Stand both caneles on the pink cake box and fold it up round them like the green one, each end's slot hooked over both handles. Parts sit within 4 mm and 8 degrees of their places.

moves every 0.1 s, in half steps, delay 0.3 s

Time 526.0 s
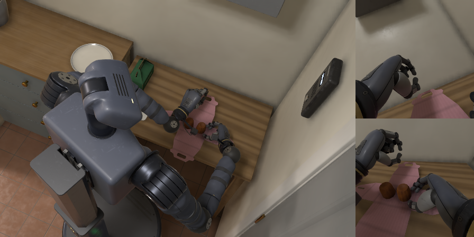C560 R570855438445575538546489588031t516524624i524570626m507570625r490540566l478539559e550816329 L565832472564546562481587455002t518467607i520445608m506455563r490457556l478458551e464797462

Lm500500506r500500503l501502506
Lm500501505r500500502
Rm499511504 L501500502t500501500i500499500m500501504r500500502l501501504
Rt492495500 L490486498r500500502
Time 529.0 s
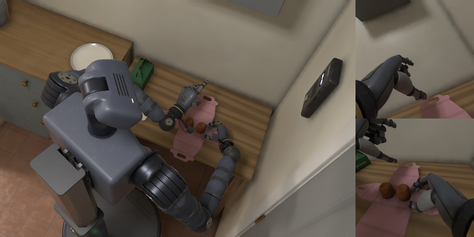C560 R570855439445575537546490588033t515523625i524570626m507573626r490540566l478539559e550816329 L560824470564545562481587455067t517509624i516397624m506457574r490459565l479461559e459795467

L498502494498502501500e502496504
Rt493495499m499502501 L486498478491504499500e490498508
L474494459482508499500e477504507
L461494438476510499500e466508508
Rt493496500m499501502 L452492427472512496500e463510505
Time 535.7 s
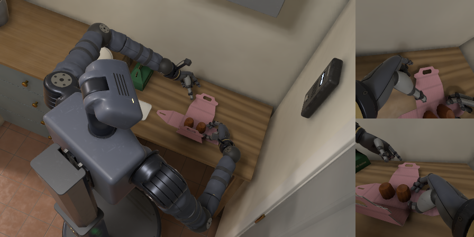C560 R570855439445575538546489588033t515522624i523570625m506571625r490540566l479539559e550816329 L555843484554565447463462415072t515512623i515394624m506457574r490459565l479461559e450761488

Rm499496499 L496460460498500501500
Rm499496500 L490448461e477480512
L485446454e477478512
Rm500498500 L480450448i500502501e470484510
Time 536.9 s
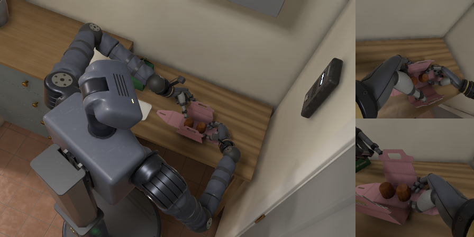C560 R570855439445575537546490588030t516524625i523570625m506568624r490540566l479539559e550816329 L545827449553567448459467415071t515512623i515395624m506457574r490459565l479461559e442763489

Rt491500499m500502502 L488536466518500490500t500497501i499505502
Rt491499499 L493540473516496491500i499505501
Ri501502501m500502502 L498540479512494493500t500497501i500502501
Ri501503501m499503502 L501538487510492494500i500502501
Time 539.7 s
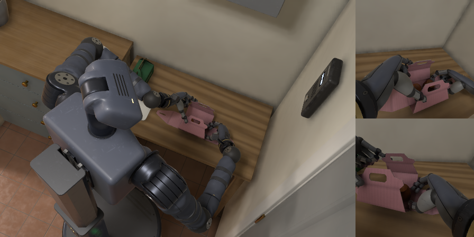C560 R570855438445575537546490588031t515524624i524571626m506569625r490540566l479539559e550816329 L549834454564570470460497408073t515512623i515393623m506457574r490459565l479461559e442777484

Rm500511503 L498502490t500490500i500507499
L496502491t500487500i500508499
Rt491492500 L496502491t500488500i500511500
L499500492t500489500i500512500
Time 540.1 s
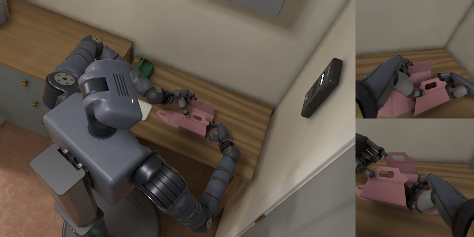C560 R570855438445575537546490588031t515524625i524571626m506570626r490540566l479539559e550817329 L549834456564571470460496408050t515497624i515408626m506457574r490459565l479461559e442775485

Rm500510502 L499500492t500491500i500512500
Rt492492500 L499500492t500491500i500512500
Rt492491500m500509502 L499502492t500492500i500512500
L498502490t500490500i500512500
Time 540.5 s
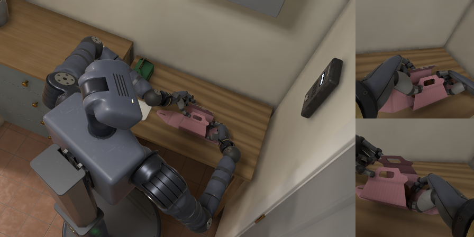C560 R570855438445575537546490588032t515524625i524571626m506571626r490540566l479539559e550816329 L548834454564571470461496408031t515484625i515419625m506457574r490459565l479461559e442776484

Rm500505502 L496500491t500490500i500512500
Rm499504501 L497500493t500497499i500504499
L498502496t500493498i501508498m500500498r500500499l500499498
Rm499503501 L501504497m500500497r500500497l501500497
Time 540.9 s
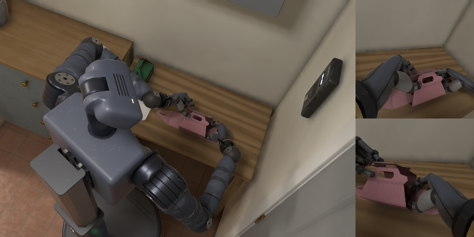C560 R570855439445575537546490588034t515524624i524571626m507574626r490540566l479539559e550816329 L547834451564571470461496408014t515474625i515433626m506457574r490459565l479461559e442777484

Rt492491500m499502501 L502502499498500501500t500493499i501507499
Rt493491500 Lt500496499m500500497r500500497l501500497
Rm499501501 L502502504m500500497r500500497
L502504504t500497499i500504499m500500497
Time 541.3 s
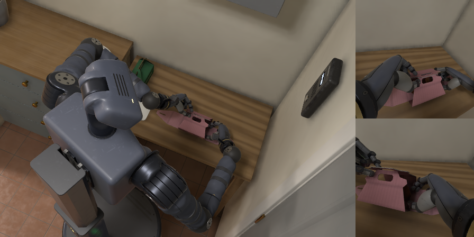C560 R570855439445575537546490588034t515523624i524571626m506574626r490540566l479539559e550816329 L547834450564571469461496408004t515467623i516440624m506456572r490459564l479461557e442778484

Rt493492500m500500501 L503506501m500500497r500499498l500499498
L503506501t500497500m500500497r500499498
L501506502t500495499i500504499m500500497r500499498
Rt493493500m499499500 L501506502502500499500i501504499m500500497r500499497l500499498
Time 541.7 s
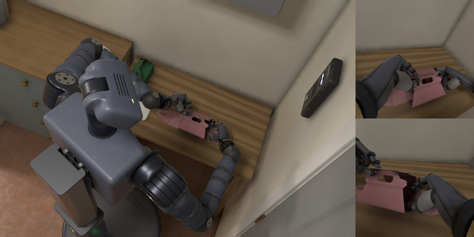C560 R570855439445575537546490588034t515522624i524571626m506573626r490540566l479539559e550816329 L547834450563571469461495408000t516465623i516443624m506456569r490459561l479461555e442778484

L503506501t500495499i501505499
L502506499t500495499m500499498e504498500
Rm499498500 L502506499502500499500t500496499i500503499m500499498r499499498l500499499
L503506501t500498499i500502499m500499499r500499499
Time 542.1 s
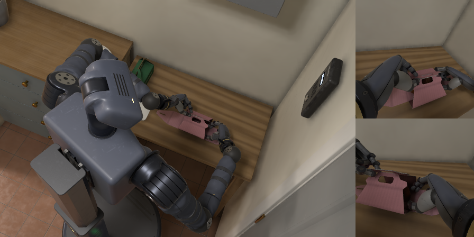C560 R570855439445575537546489588035t515522624i524571626m507573626r490540566l479539559e550816329 L547835450564571470461496408000t515464623i516445624m507456565r490458558l479459553e441779483

Rt494494501m499497500 L502506499504500498500t500499500i500501500m500500501r500500501l500500501
L502506499504500498500t501500500i499500500m500501503r500501502
L502508499504500498500m500501503r500501503l501501502
Rm499496499 L503508501504500498500t501495498i501504498l501501502
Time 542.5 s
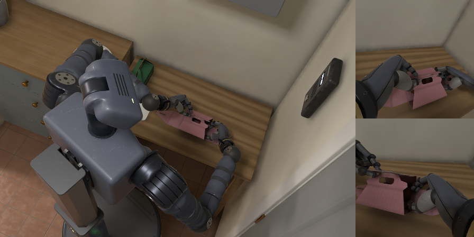C560 R570855439445575537546489588035t515522624i524571626m506573626r490540566l479539559e550816329 L547835450564571471461498408000t515464623i516445624m507455563r490457556l478458551e442779483

Rt494495500 L503506501504500498500t502490497i502509497r500499500l501500500
Rm499495498 L503504501t502486495i502512495m500499498r500499498
L502504499t502485495i502514494l500499498
Lt501489496i501511495m500500497r500499498
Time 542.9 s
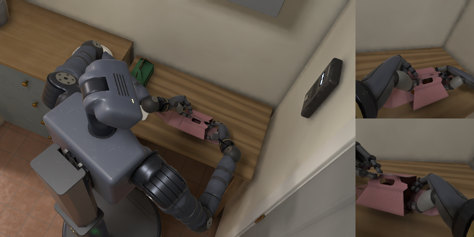C560 R570855439445575537546490588034t515522625i524571626m506573626r490540566l479539559e550816329 L547836450566571473461502408000t515464623i516445624m507456566r490458559l479459554e442780482

Rm499495499 Lt501489496i502513495m500500498
Lt501488495i502513494r499499498l500500499
Rt494496501m499494499 Lt501487495
L501502502i502512495
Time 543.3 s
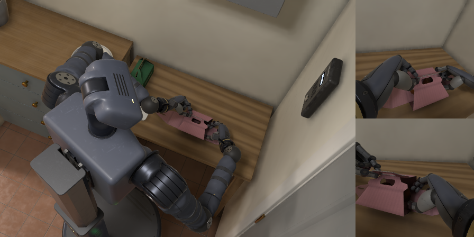C560 R570855439445575537545490589034t515522624i524571626m506572625r490540566l479539559e551816329 L547837450566571474461503408000t516460622i517447623m507455564r490457557l479458552e442781482

Rt495496500 Lt501494498i501506498r501500500
Rm499495498 Lt501500500i500500501r501500501l500500501
Rt495496500 Lt500502500i500498500
Lt500502500i499497500
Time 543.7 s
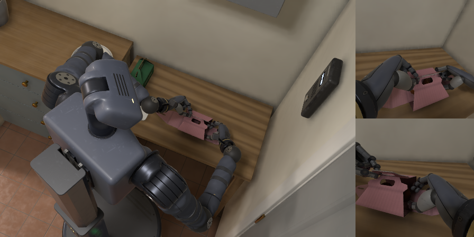C560 R570855439445575537545490589033t515523625i524571626m506571626r490540566l479539559e551816329 L547837450566571474461503408000t515461622i517448623m507455563r489457556l478458551e442781482

Lt500503500i499496500
Rt495497500 Lt501509500i499488501m500501503r500501502l501501502
Lt501519501i499478501m500500504r500503504l501502503
Lt500521501i499476501m500503506r499501503l500501502
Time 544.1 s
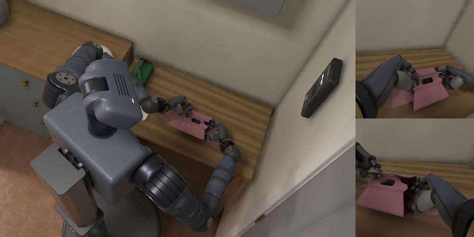C560 R570855439445575537545490589033t515523624i524571626m506570625r490540566l479539559e551816329 L547837450566571474461503408000t515464623i517446624m507455563r491457557l478458552e442781482

Lt499519500i499480500m500500507l501502503
Lt499512499i499488499m499500506r500502503l501502503
Rt495498500 Lm499499505r500502504
Lt500488500i501507500m500500502r500501504l500500503
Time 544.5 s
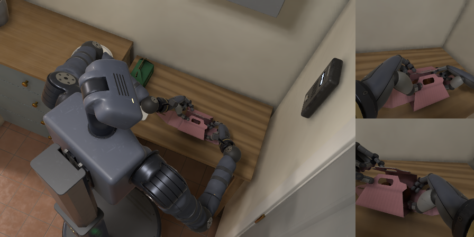C560 R570855439445575537545490589033t515523624i524571626m506570625r490540566l479539559e551816329 L547837450566571474461502408027t516482624i515423625m507457568r490459560l478460554e442781482

Lt500483500i501511501m500500499r500499501l500499501
Rt495498501m499496500 Li501511501m500500497r500499499l500499499
L503500501
L503498501498500501500m500500498r500500498
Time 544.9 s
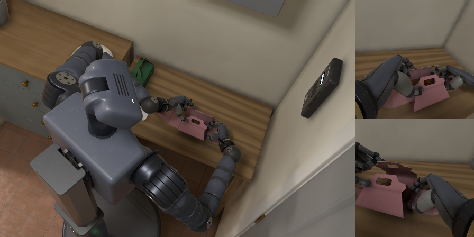C560 R570855439445575537545490589033t515523624i524571626m506570625r490540566l479539559e551816329 L547837450566571474461502408033t516485624i515418624m506457574r490460564l479462558e442781482

Rt496499500m499497499 L503496501496500502500t500499500r500500499
L503496503t500503501m500500501r500500501l500500501
L502496504496500502500t499513501i499492500m500500503r500500502l500500502
L501496502t499510501i499495500m500500504
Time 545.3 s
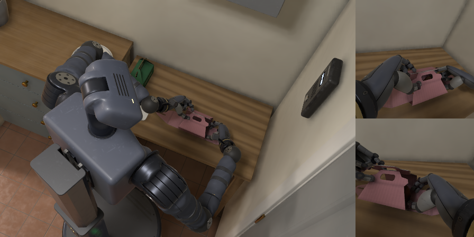C560 R570855439445575537545490588032t515523625i524571626m506570626r490540566l479539559e551816329 L547836450565571473461501408018t516474623i516426625m506457570r490459562l479461557e442781482

L503494501498500501500t499512500i499493500r500500502l500500502
Rt496498500 L503496503496500502500t500506500i500499500r500500502
L502496504t500509500i500494500
L501496502497500503500t500502500i500499500
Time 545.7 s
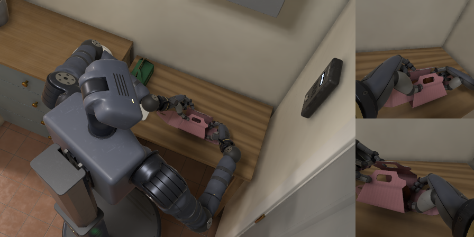C560 R570855439445575537545490589032t515523624i524571626m506570625r490540566l479539559e550816329 L547835450565571472461499408030t515484624i515420625m506457574r490459564l478461558e442780483

Lt500487500i500510500
L503500503498500501500t500487500
Lt500488500i500512500
Lt500490500i500512500
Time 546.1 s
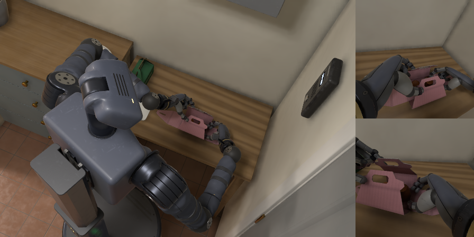C560 R570855439445575537545490589032t515523624i524571626m506570625r490540566l479539559e550816329 L547834450564571470461496408040t515491624i515416625m506457574r490459566l478461559e441778483

Lt500491500i500512500
L501502502498500501500t500490500i501511500
Rt496499501 L501504502t500495500
Rm500497500 Lt500500499i500502499e505494502
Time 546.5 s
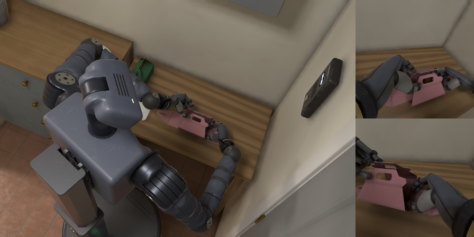C560 R570855439445575537545490589032t515523624i524571626m506570625r490540566l479539559e550816329 L547834450564571470461496408017t515476625i515432626m506457574r490459566l478461559e442778483

L503504501t500495498i501507498m500500499r500500499l501500499
L503506501t501494498m500500497r500500497l501500497
Rt496498500m499497499 Li501507498
L500506500502500499500t500495499m500500497r500500497
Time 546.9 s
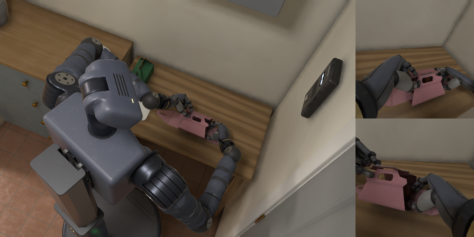C560 R570855439445575537545490589032t516524625i524571626m507571626r490540566l479539559e551816329 L547834450564571469461495408008t515471625i516439625m506457574r490459566l478461559e442777484

Lm500500497r500500497l500500498
L503506501502500499500m500500497l500499498
Li500502500m500500497r500500497
L501506502502500499500t500497499i500503499m500500497r500499498l500499498
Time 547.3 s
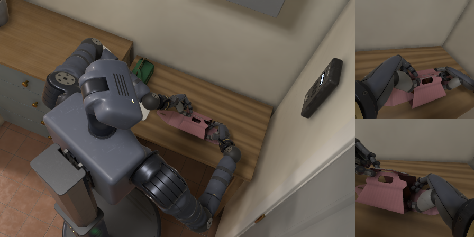C560 R570855439445575537545490589032t516524625i524571626m507570625r490540566l479539559e551816329 L547835450564571470461496408000t516466623i516445624m506456571r490460563l479461557e442778484

Rt495497500m498498500 L501506502504500498500t500496499i501504499m500500497r500499497l500499498
L503506501t500495499i501505499m500500497l500499498
Rt494497499 L502506499502500499500m500500497r500499498l500499498
L502506499504500498500r499499498
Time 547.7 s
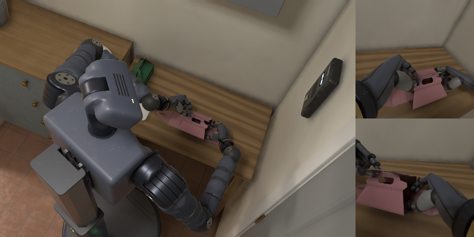C560 R570855439445575537546490588031t516524625i524571626m507570625r490540566l479539559e550816329 L547835450565570471461498408000t516465623i517446624m506456567r490459559l479460554e442779483

L502506499504500498500t500494498i500505498m500499498
Rt495497500 L503506501504500498500t501492498i501507498r499499499l500499499
L503506501t501490497i502509496r500499499
Lt501489496i502510495
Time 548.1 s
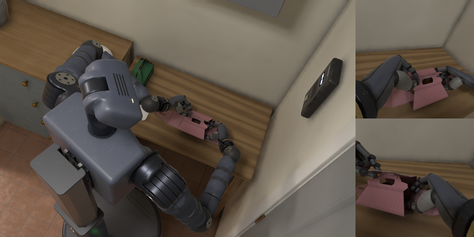C560 R570855439445575537546489588032t516523624i524571626m506570625r490540566l479539559e550817329 L547836450566570473461501408000t516464623i517447624m506456564r490458557l478459552e442780483

Lt501488495i502512494
Rm500499501 Lt501490496i501510496
Lt500497499i500504499m500500499
hold
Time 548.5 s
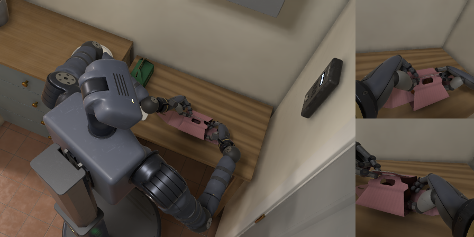C560 R570855439445575538546489588032t516523624i524571626m506570625r490540566l479539559e550817329 L547837450566570474461503408000t516462623i517448623m506455563r490457556l478458551e442781482

Rt494498501 Lt501494498i501506497
Rm499500502 Lt501491498i501508497
Lt501496499i501503499
Li500503499
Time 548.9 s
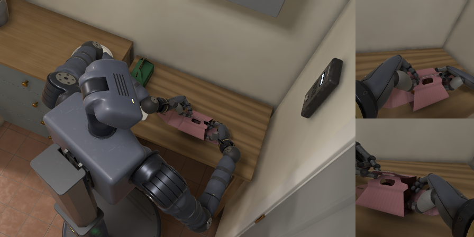C560 R570855439445575538546489588032t516523624i524571626m506570625r490540566l479539559e550817329 L547837450566570474461503408000t516463623i517448624m506455562r490457556l478458551e442781482

Lt501497499
Lt500499500i500501500
Rm499501501 Lt500501500i500499500
Lt500502500i500498500
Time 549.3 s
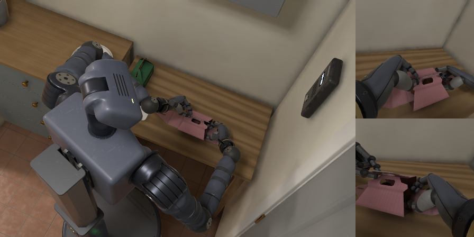C560 R570855439445575538546489588032t516524625i524571626m506570625r490540566l479539559e550817329 L547837450566570474461503408000t516463623i517448624m506455562r490457556l478458551e442781482

Lt500503500i499497500
Lt500504500i499494500m500500501
Lt500515500i498481501m500500502r500501502l500500503
Rt494497500 Lt500520501i498476501m500501507r500502506l501502505
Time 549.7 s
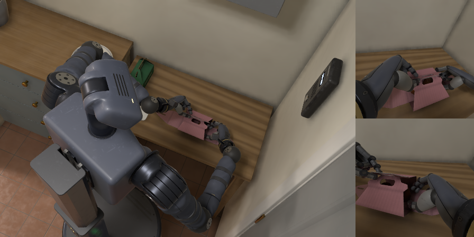C560 R570855439445575538546489588031t516524625i524571626m506570625r490540566l479539559e550817329 L547837450566570474461503408000t515465623i517446624m506455562r490457556l478458551e442781482

Rt494496499m499501501 Lt500520500i499476500m500503506r500502505l501503506
Lt500515500i500484500m500502508r500503504l500502503
Rm499502501 Lm500500506r500502503l500500502
Lt500495500i501499500r500500504l501500503
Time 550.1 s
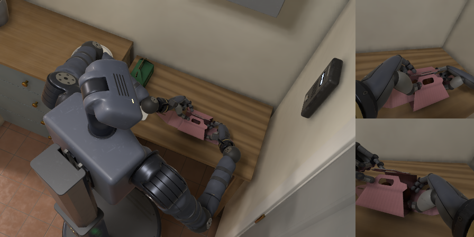C560 R570855439445575538546489588031t516524625i524571626m506570625r490540566l479539559e550817329 L547837450566570474461503408024t515480624i515426625m506456567r490459560l478459554e442781482

Rt494497500 Lt500484499i501510500m500499501r500499502l501500502
Lt500483499i501512500m500500498r500499500l501500500
Li500510500m500500497r500499498l500500498
L503498501499500503500t500493500i500506500m500500497r500499498
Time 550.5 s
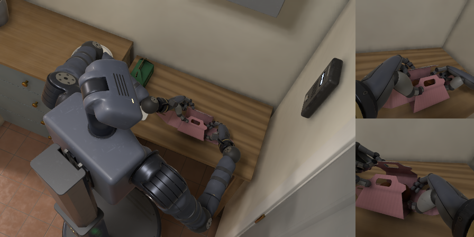C560 R570855439445575538546489588032t516523624i524571626m506570625r490540566l479539559e550817329 L547837450566570474461503408037t516488624i515416625m506457574r490460564l479460558e442781482

L503496501497500503500m500500498r500500498l500500498
L503496501496500502500t500501500i499500500m499500500r500501500l501500500
Rt494497501 L502496504496500502500t499508501i499496501m500500503r500500502l500500502
Rm500503502 L502496504496500502500t499516501i499490501m500500504r500500502l500500502
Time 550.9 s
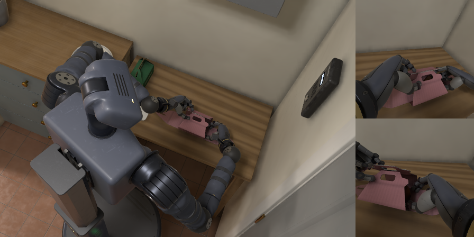C560 R570855439445575538546489588032t516523624i524571626m506570625r490540566l479539559e550817329 L547836450565571473461502408017t516473623i516427625m506457570r490459563l479460557e442781482

L503496501496500502500t499510501i500496500r500500502l500500502
L503496501494500502500t500513500i500492500r500500502
L502496504t500505500i500499500
L502496504496500502500t500508500i500493500l500501501
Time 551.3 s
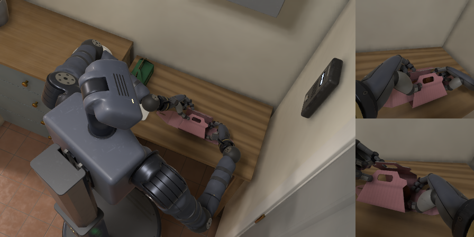C560 R570855439445575538546489588032t516524624i524571626m506570625r490540566l479539559e550817329 L547835450565571472461499408029t515483624i515421626m506457573r490460564l478460558e442779483

Rt493496500m499502501 L502496504496500502500t500491500i500506500
Lt500486500i500511500
L503500501498500501500t500487500i500511500
L503502501t500489500i500512500
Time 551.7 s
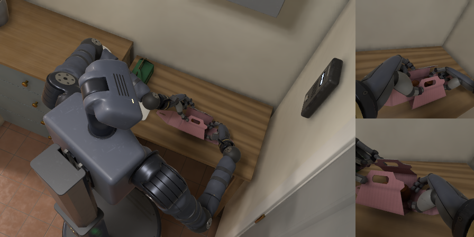C560 R570855439445575537546489588031t516524625i524571626m507571625r490540566l479539559e550817329 L547834450564571469461495408040t515491624i515416626m506457574r490460566l478461559e442778483

L503502501498500501500t500490500i501514500
Rt493495500 Lt500490500i501514500
L502502504498500501500t500491500i500508500
L502504504t500496499i500504499
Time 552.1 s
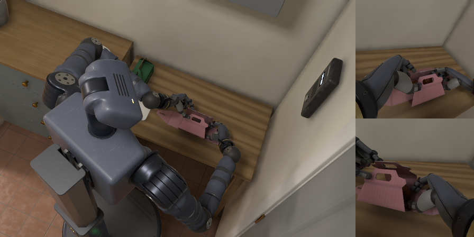C560 R570855439445575537546489588032t516524624i524571626m506571625r490540566l479539559e550817329 L547834450563570468461494408019t515477625i515429626m506457574r490460566l478461560e442778484

L503504501498500501500i501506498
L503504501t500496498i501510497m500500498r500500498l501499498
L501506502i501508498m500500497r500500497
Rt493495500 L501506502t500495499m500500497l501500497
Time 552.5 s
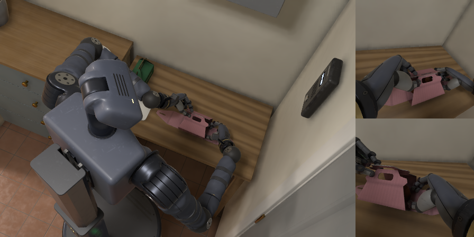C560 R570855439445575537546489588032t516524624i524571626m506570625r490540566l479539559e550817329 L547834450563570468461493408006t515469625i515439626m506457574r490460566l478461560e441778484

L503506501t500496499m500500497r500500497l500500497
Li500503499m500500497r500500497
Rm499503502 L503504501t501495499i501505499m500500497l500500498
L501506502502500499500t501496499m500500497r500500497l501499498e504496500
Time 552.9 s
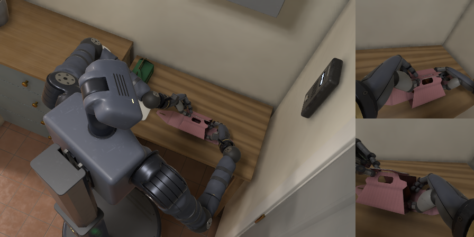C560 R570855439445575537546489588032t516524624i524571626m506570625r490540566l479539559e550817329 L547834450563570467461493408000t515466623i516446624m506457571r490460563l479461557e441778484

L500508500504500498500t500497499i500504499m500500497l501499498e504498500
Rt493495500 L503506501506500500500i500502500m500500497r500499498l500499498e501506497
Rm499503502 L502506499506500500500t499499500i500501500m500499499e500510496
L503506501506500498500r499499500l500500501e500508496
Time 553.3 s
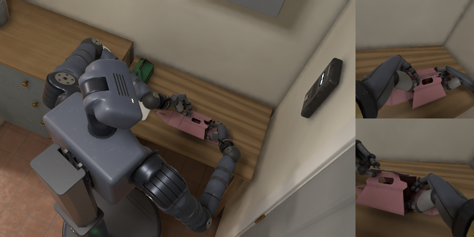C560 R570855439445575537546489588032t516524624i524571626m506570625r490540566l479539559e550816329 L547835450564570468461494408000t516465623i517447624m506456568r490460560l479460554e442778484

L502508499506500498500t500497500i500502499m500500501l500500501
L502508499506500498500t501494498i501504498m500500499r500499500l500499500
Rt494495500 L503506501506500498500i501505498r500499498l500499498
L503504501t501492497i501507497m500499498
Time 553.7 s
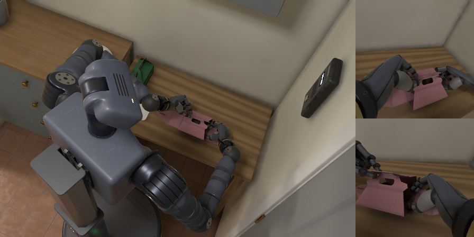C560 R570855439445575538546489588032t515523624i524571626m506570625r490540566l479539559e550816329 L547836450565571472461499408000t515466624i517447625m507456566r490459559l479460554e442779483

Lt500495499i500505499m500499498r500499498l500500498
Rm499504502
Li501505498r500499499
Lt501493498i501507497m500500499
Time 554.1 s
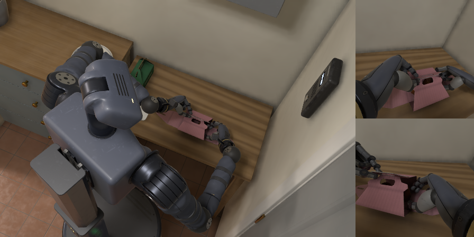C560 R570855439445575538546489588032t515523624i524571626m506570625r490540566l479539559e550816329 L547837450566571474461502408000t516464623i517448624m507455565r490458557l478459552e442781482

Lt501495499i501505498
Lt501494498
hold
L501502502t500496499i500503499
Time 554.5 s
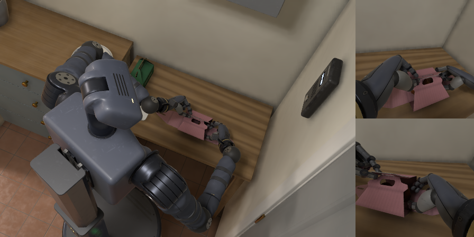C560 R570855439445575538546489588032t515523624i524571626m506570625r490540566l479539559e550816329 L547837450566571474461502408000t515464623i517448624m507455563r490457556l478459551e442781482

L498500501496500502500t500499500i500501500
Rm499505502 L497500499494500502500t500502500i500499500
L498500501t500503500i500498500
Lt500504500i499496500
Rm500505502 L501500502t500504500i499492500m500500502r500501501l500501501
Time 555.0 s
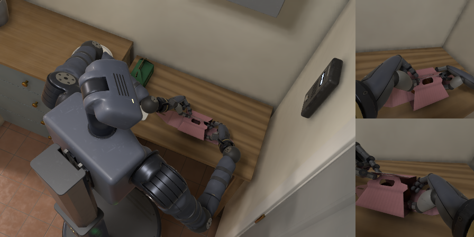C560 R570855439445575538546489588032t515523624i524571626m506570625r490540566l479539559e550816329 L546836450565571473461501408000t515465624i517447625m507455563r490457556l478459551e442781482

Lt500505500i498490500m500499504r500502504l500501504
Lt500505500i499490500m500501505r500501504l500501503
Lt500504501i499491501m500502507r500502504l501501506
Lt499501501i499493501m500502508r500501507l501501506
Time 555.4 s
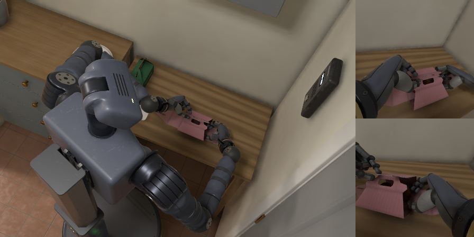C560 R570855439445575538546489588032t516523624i524571626m506570625r490540566l479539559e550816329 L546836450565571472461500408006t515469624i516442624m507455564r490458557l478459552e441780482

Rm499505502 Lt500494500i500503500m500501505r500501505l501501504
Lt500491498i501509498m499500500r500499501l501500500
Li501509498m500500498r500500498
Lt500499499i501502499m500500499r500500499
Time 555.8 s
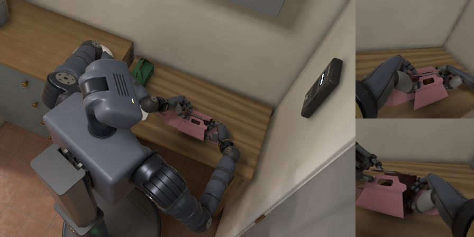C560 R570855439445575538546489588032t516523624i524571626m507570625r490540566l479539559e550816329 L546836450565571472461500408014t515473625i515431625m507457572r490460564l478461559e441780482

Rt494495501 L503500501t499507501i499494501m500500502r500500502l500500501
Lt499511502i499491502r500500502l500500502
L503500501498500501500t499513501i499489501m500500502r500500502
Lt500511501i500491501m500500501
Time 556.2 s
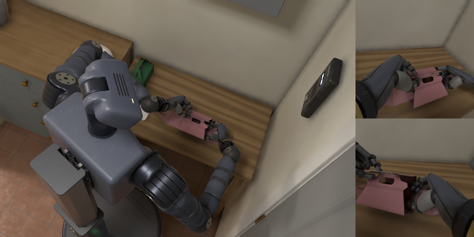C560 R570855439445575538546489588032t516524624i524571626m506570625r490540566l479539559e550816329 L546836450565571472461500408004t516466623i516438624m507457572r490460564l479461558e441780482

L500502500498500501500t500509500i500493500
L499502498t500509500i500492500
Rt494494500 L500502496498500501500t500509499i500492499
L500502496t499508499i499493499
